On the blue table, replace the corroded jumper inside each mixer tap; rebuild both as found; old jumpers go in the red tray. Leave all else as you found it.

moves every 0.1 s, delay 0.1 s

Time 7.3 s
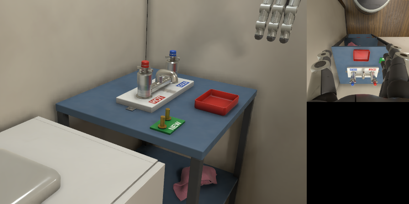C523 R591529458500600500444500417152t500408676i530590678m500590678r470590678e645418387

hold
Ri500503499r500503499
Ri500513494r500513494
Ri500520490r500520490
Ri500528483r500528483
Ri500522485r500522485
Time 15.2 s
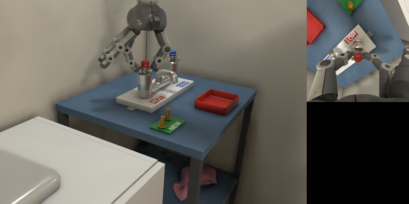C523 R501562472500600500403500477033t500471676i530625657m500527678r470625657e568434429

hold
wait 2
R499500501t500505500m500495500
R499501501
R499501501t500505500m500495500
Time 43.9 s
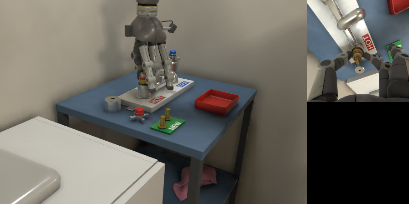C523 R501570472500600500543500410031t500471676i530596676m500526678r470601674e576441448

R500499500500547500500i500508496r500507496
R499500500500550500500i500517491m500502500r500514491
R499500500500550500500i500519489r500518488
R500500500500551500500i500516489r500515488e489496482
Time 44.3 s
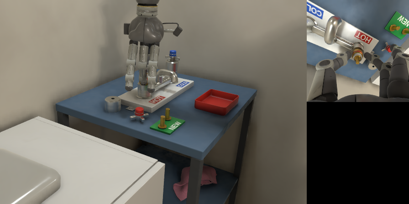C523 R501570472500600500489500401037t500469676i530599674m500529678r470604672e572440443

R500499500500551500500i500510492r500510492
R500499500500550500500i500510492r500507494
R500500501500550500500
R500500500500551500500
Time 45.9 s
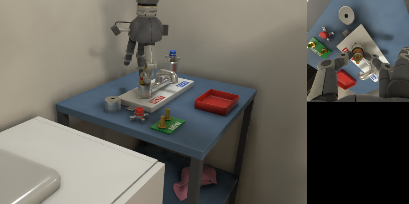C523 R501570473500600500473500596029t500473676i530622660m500525678r470624657e557439421

R500500500500494500500t500503499m500497499
R500500500500485500500t500508498i500499500m500492497r500497503
R500500500500475500500t500512497i500496504m500487496r500493506
R500500500500463500500i500493506m500487496r500493506
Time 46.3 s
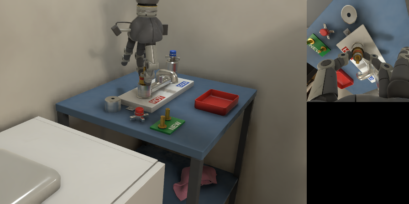C523 R501570473500600500461500592028t500473676i530621660m500524678r470624658e558439422

R500500500500454500500t500511497i500493505m500486496r500492506
R500500500500450500500i500493505r500492506
R500499500500449500500t500510497i500493505m500486495r500492506
R500499500500449500500i500493505r500492505
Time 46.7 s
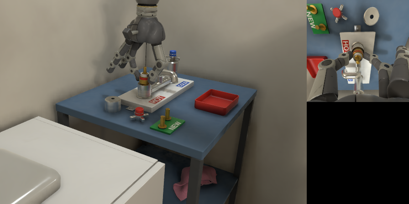C523 R501570472500600500413500550026t500474676i530612667m500524678r470614665e562438428

R500500500500449500500r500493505
R500500500500450500500i500498501r500495503
R500500500500450500500i500501499r500495503
R500500499499450500500r500499500
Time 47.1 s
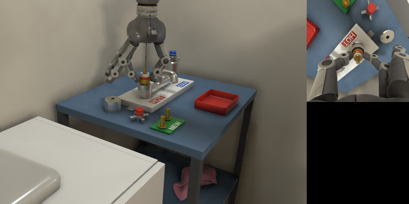C523 R501570473500600500401500483026t500474676i530606671m500524678r470607671e567438434

R500499499499450500500i500498501r500498501
R500500499500449500500i500496502r500498501
R500500499500449500500r500496502
R501499499500449500500i500496502
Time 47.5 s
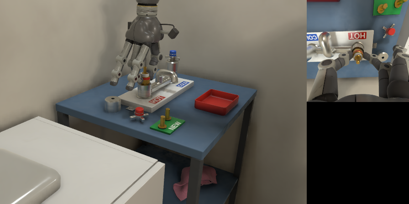C523 R501570472500600500449500414026t500474676i530605672m500524678r470603673e571439441

R501499499500450500500i500496502r500497501
R501500499500454500500
R501500500500459500500i500496502r500497501
R501500500500469500500r500496502
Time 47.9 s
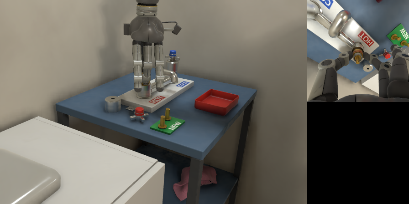C523 R501570472500600500522500402026t500474676i530600674m500523678r470599675e575441446

R501500500500479500500t500508498m500490497r500497501
R501499500500490500500t500503499i500501500m500496499r500501500
R501500499500499500500t500499500i500502499m500501500r500503499
R501500499500503500500t500498500m500502500
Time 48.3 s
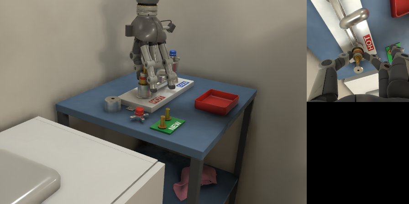C523 R501570472500600500554500416027t500474676i530598675m500524678r470596676e576442449

R501500500500506500500t500497500m500503500
R500500500500515500500t500496500m500505500
R500500500500525500500t500496499i500512493r500512493
R499499500500537500500i500516490r500519488e492495487
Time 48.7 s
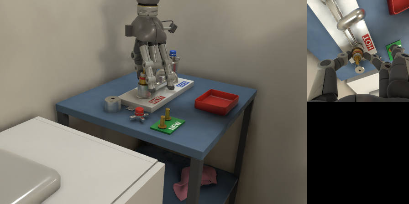C523 R501570472500600500543500410033t500470676i530600674m500527678r470599675e576441448

R500499500500547500500t500499500i500519487r500519487
R499500500500550500500r500512491
R500500500500550500500i500509492r500508493
R500500500500550500500r500506495
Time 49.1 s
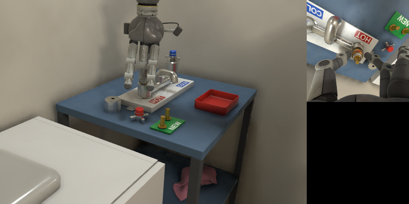C523 R501570472500600500479500402038t500468676i530619662m500530678r470619662e572439443

R500500500500551500500i500504497
R500500500500551500500
R500499500500550500500
R500499500500550500500
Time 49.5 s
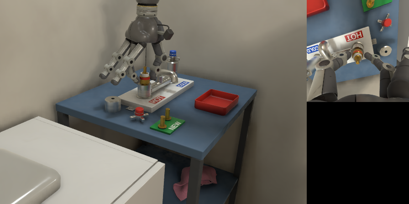C523 R500570472500600500422500437038t500468676i530624657m500530678r470625657e568438437

R500500501500550500500
R500500501500550500500
R500500500500551500500
R500500499500551500500
